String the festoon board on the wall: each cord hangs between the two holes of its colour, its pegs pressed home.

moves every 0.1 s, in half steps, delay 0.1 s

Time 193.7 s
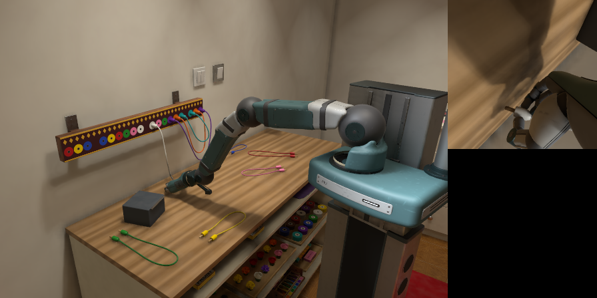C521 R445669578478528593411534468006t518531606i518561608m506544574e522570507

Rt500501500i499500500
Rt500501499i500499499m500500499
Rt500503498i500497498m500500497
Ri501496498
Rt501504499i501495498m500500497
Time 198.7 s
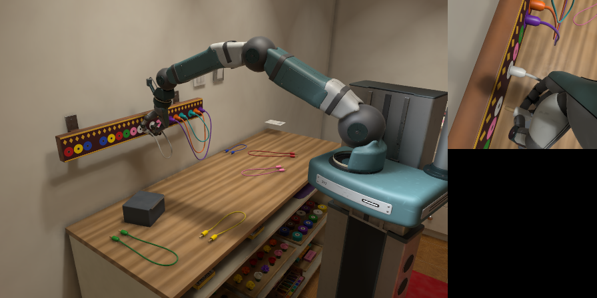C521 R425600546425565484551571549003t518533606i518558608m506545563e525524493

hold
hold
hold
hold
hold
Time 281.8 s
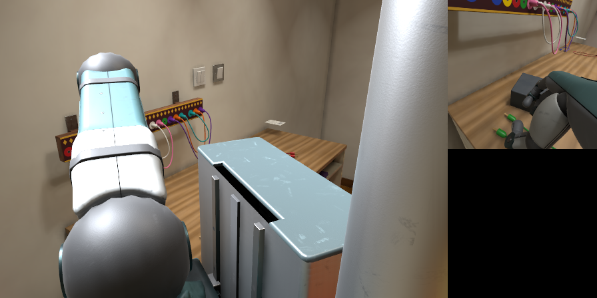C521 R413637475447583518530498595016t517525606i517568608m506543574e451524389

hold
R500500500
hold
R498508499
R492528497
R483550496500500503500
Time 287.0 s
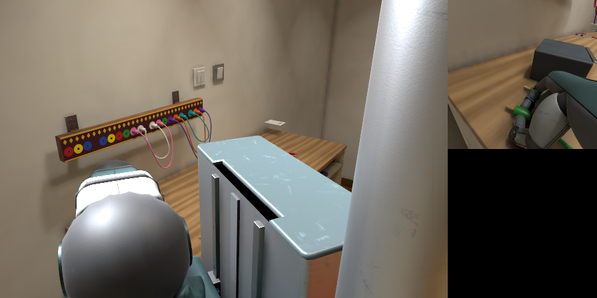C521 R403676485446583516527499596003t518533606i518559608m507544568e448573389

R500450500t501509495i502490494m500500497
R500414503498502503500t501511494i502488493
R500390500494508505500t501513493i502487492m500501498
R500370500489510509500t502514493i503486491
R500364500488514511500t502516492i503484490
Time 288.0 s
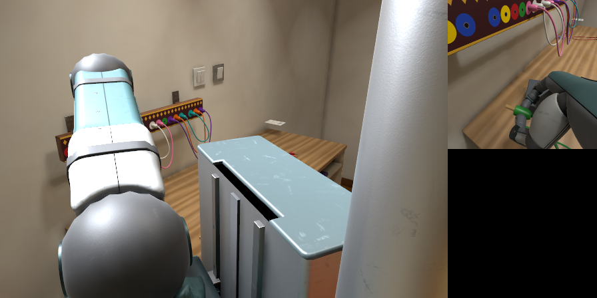C521 R403623485438577515542516589002t517535605i518559608m507545563e449522387

R500360500486518512500
R500360500486518512500
R498362499486518510500
R500360500486516510500
R500362500488516511500
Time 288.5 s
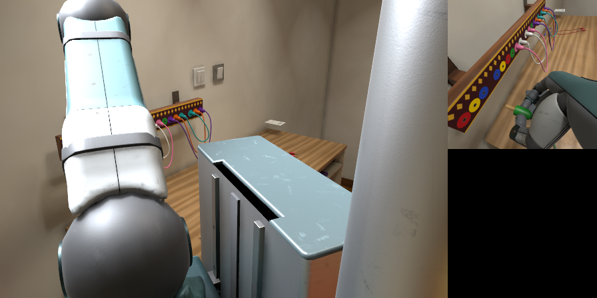C521 R403582485432571517554533577002t517535605i518559608m507545563e453499376

R498362489492512509500
R493366475495504504500t503517491i504481488
R486382446496498502500t502513493i503485491m500500499
R478402416496496502500
R472432390496494502500t502515492i503483489
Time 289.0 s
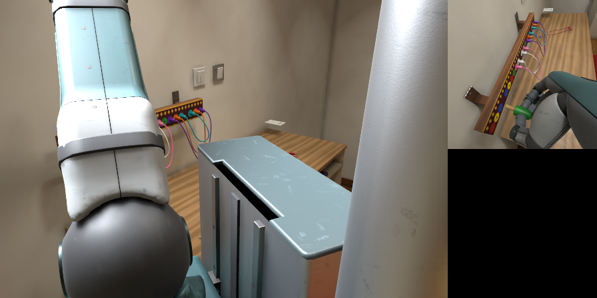C521 R401548477429568517557541572002t517535605i519559608m507545562e456484362

R470456375495494504500t503517490i503481487
R466476367493492503500t504519489i504480486m500500501
R464488366493492503500
R464494366493490503500t503520489
R464494363492488501500i505480486
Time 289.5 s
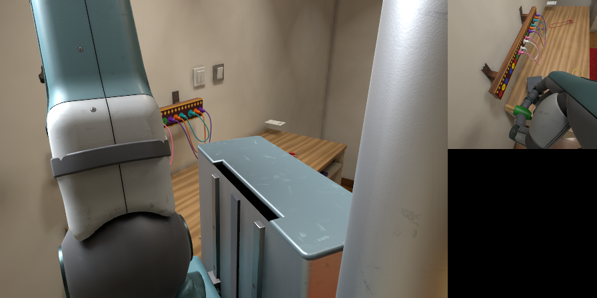C521 R394538447426567511551545573002t518535605i518559608m507545562e460472342

R465490361492486501500
R462490362493486503500
R462488362493484503500
R462486362492482502500
R463486364492482502500
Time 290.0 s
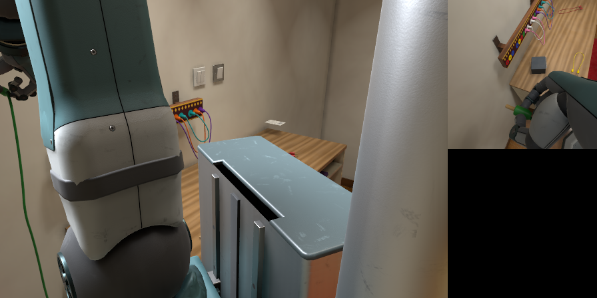C521 R386535411424565499542551575002t517535605i518559608m507545563e469466321

R461486363492480502500
R461486361493478500500
R461486361493476500500
R461486361493474500500
R460488358493474500500
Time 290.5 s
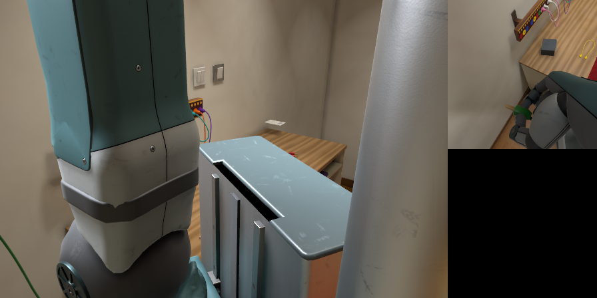C521 R378531375425564481528556578002t517535605i518559608m507545563e481465309

R460490358491472499500
R460490358492472497500
R459490359494470498500
R460492358494470498500
R461492356494472498500
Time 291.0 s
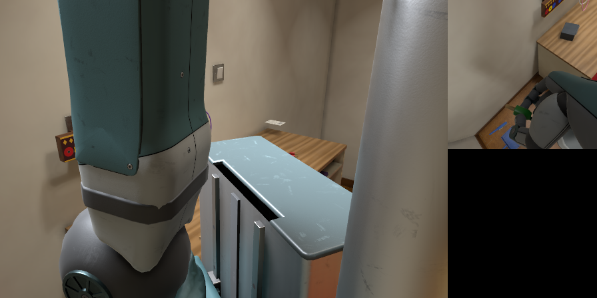C521 R368527336434563458507560579002t517535605i518559608m507545563e487466309

R461492353494472498500
R461492353494472498500
R462492354495472497500
R463492353495474497500
R463490353495476497500
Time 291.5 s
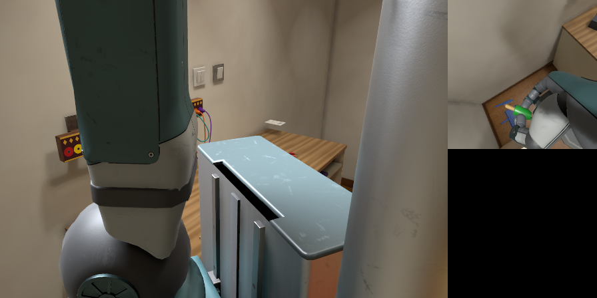C521 R359525300449562440490564576002t517535605i518559608m507545563e479465312

R464488356495476497500
R466486360495478497500
R472484376497482498500
R479484397497486498500
R487488435497490501500
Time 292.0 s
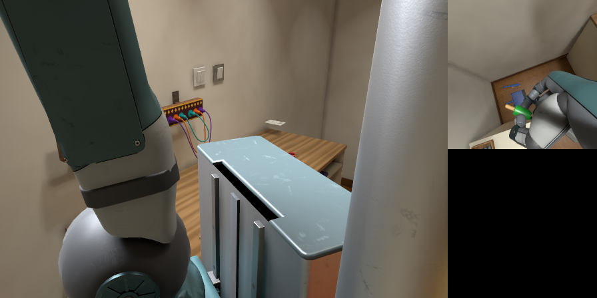C521 R352521269462561431480567571002t517535605i518559608m507545563e466466309

R494494469499496502500t504519489
R501498491t503517491i504482488
Rt502513494i503485491m500500499
Rt502509496i503489493m500500498
Rt502508497i502490494m500500499
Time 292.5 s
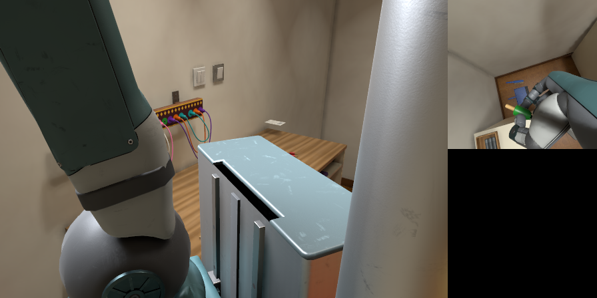C521 R351520261465561429477568570002t518534605i519559608m507545563e463466307

R498500499
R498500499m500500501
hold
hold
hold
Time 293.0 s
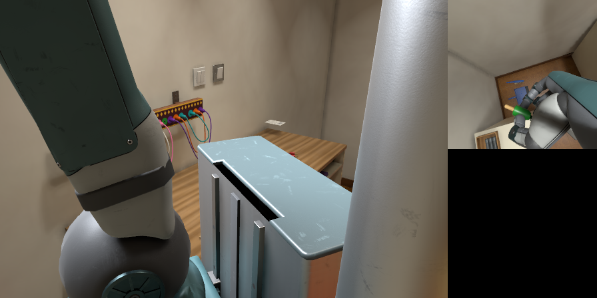C521 R350520260465561429477568570003t518534606i519559608m507545562e462466307

hold
hold
hold
hold
hold
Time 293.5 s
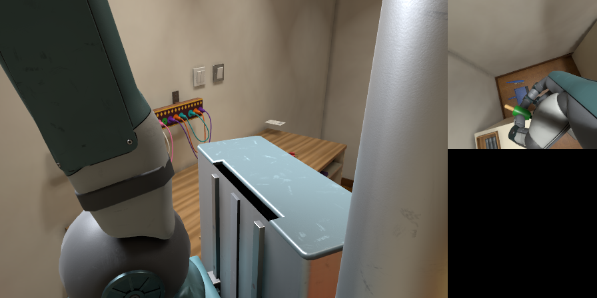C521 R350520260465561429477568570003t518534606i519559608m507545562e462466307

hold
B500500506
B500500519
R501500498 B500500534
R502500497 B500500548
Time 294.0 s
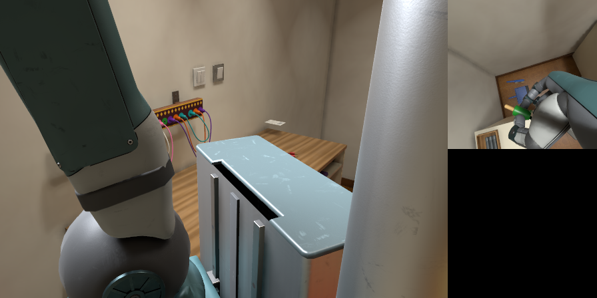C521 R351520258466561428475568569003t518534606i519559608m507545562e463466306

B500500559
R501500498 B500500567
B500500571
B500500573
B500500573
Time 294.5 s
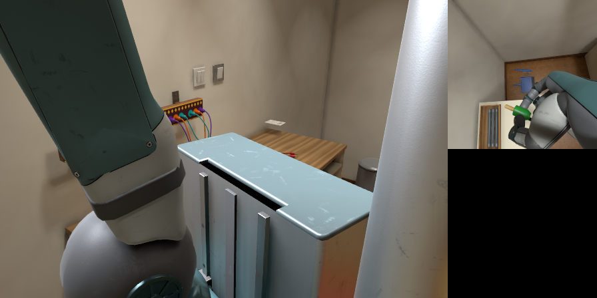C521 R368520228483561422461568562003t518534606i519559608m507545562e466466300

R500500500500500500500 B500500568
B500500560
B500500549
R498498501 B500500537
B500500523
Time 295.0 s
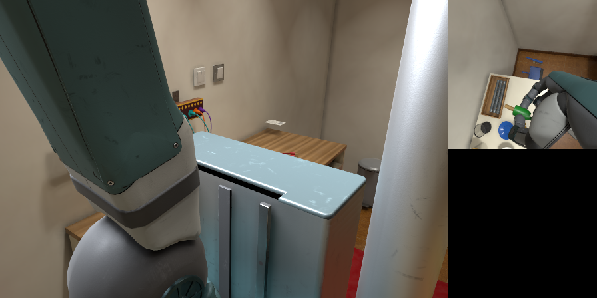C521 R393520202502561421447568551003t518534606i519559608m507545562e471466295

R498500501 B500500509
B497500501
R498500501 B491500499
B485500499
B480500499
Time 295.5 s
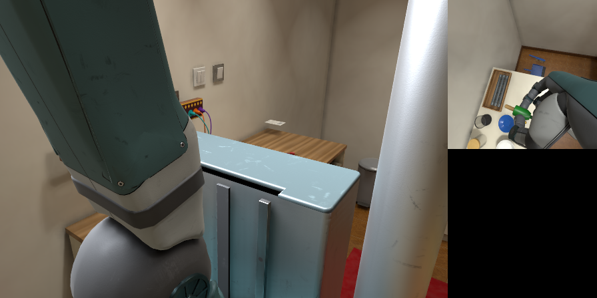C521 R398520199505561421445568549003t518534606i519559608m507545562e472466296

B474500500
B469500500
B464500500
B458500500
B453500500
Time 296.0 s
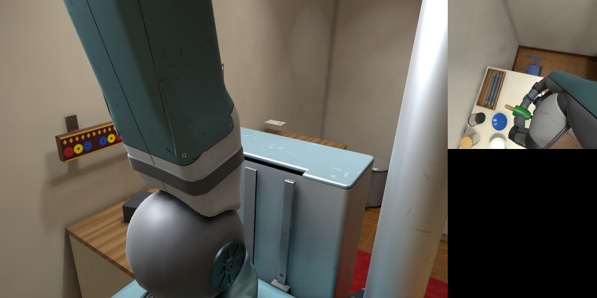C521 R407520211505561421445568549003t518534606i519559608m507545562e481466307

B449500500
B446500500
B441500500
B437500499
B434500499
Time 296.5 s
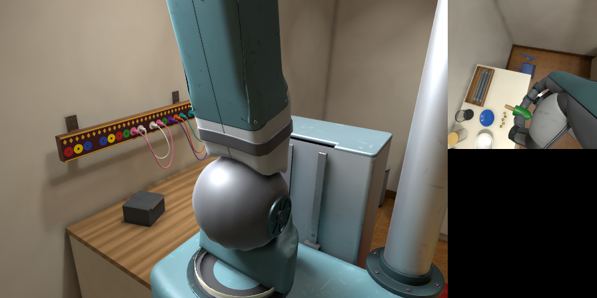C521 R422521230505561421445568549003t518534606i519559608m507545562e499466330

B432500500
B430500500
B429500500
B427500499
B425500500
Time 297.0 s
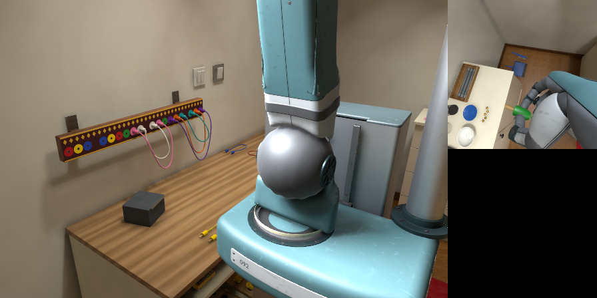C521 R448520265505561421445568549003t518534606i519559608m507545562e527466367

B424500500
B425500500
B425500499
Rt503509496i501490495 B426500499
B428500500
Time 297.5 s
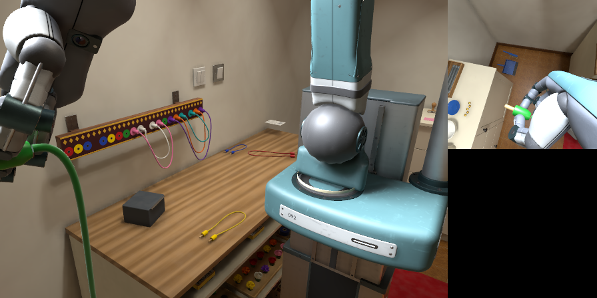C521 R470520294505561421445568549003t518534606i519559608m507545562e547466393

B430500500
B431500500
B435500499
B438500500
B441500500
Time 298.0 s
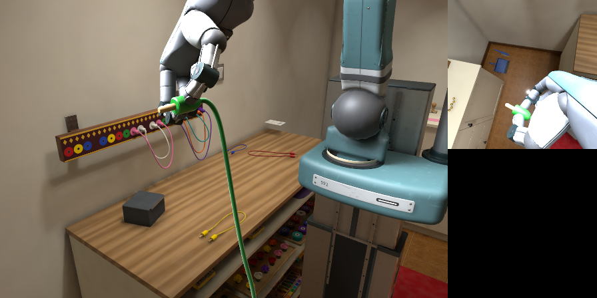C521 R495520327505561421445568549003t520533606i518559608m507545562e571466426

B444500500
B449500499
B454500500
B458500500
B463500500
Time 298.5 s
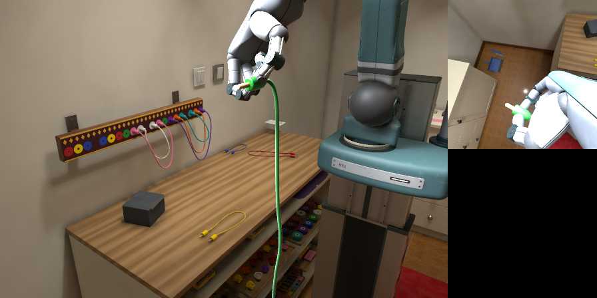C521 R512519350505561421445568549003t520533606i518559608m507545562e588466447

B468500500
Rt500509496 B473500500
B479500500
B485500500
B491500500
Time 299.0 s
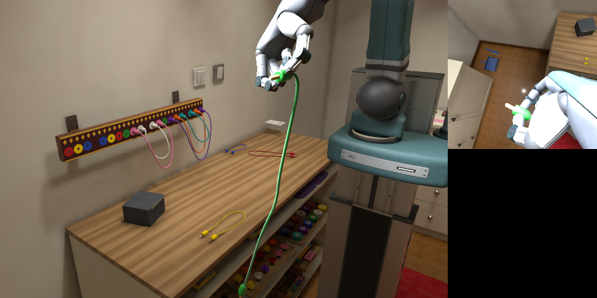C521 R521519361505561421445568549003t519533606i518559608m507545562e595466457

hold
B500500495
B500500487
B500500477
R500502504 B500500467
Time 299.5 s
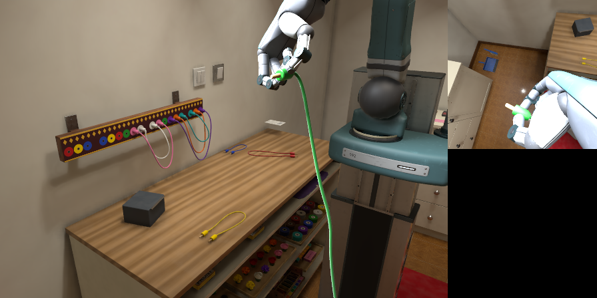C521 R520519364503561421446568550003t519533606i518559608m507545562e596466459

R499502503 B500500458
B500500451
R498502501 B500500444
B500500437
B500500430
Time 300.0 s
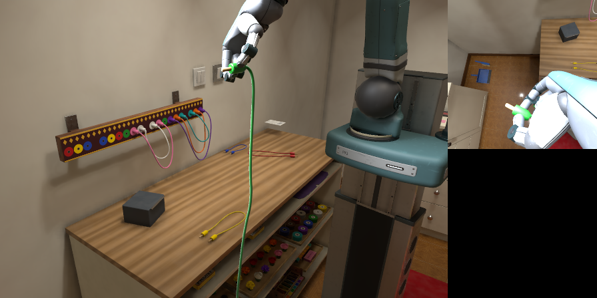C521 R502519381490561421455568558003t519533606i518559608m507545562e593466463

B500500425
B500500422
B500500420
B500500419
R499502502 B500500418
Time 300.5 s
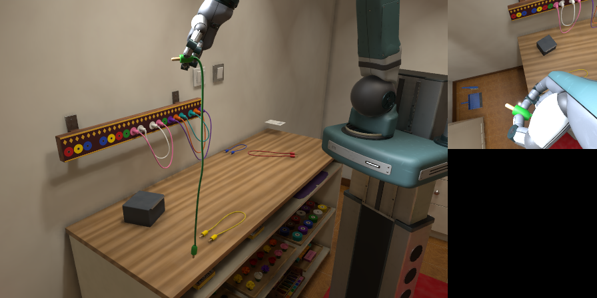C521 R479519417469561427472568568003t519533606i518559608m507545562e588466470

B500500418
B500500419
B500500423
B500500428
B500500433
